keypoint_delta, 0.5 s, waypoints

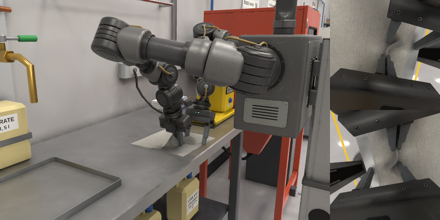R 118 386 1085, -20 94 -28, -82 0 57, 67. L 55 387 1061, 19 94 28, 82 0 -57, 4. Camera 405, 0 24 97, 100 0 0

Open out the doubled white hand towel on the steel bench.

R487502509467500524528499481 L500500500503501497496501503
